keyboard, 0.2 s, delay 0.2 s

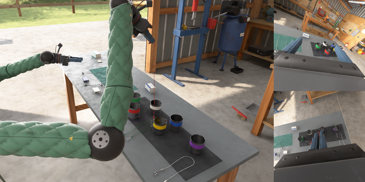R 69 256 940, 59 72 36, 52 0 -86, 5. L -362 518 1367, 98 11 15, 17 -27 -95, 110. Camera 833, 1 48 88, 100 -3 0

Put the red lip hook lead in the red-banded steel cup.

R> a16 w44 q1 x5 L> a1
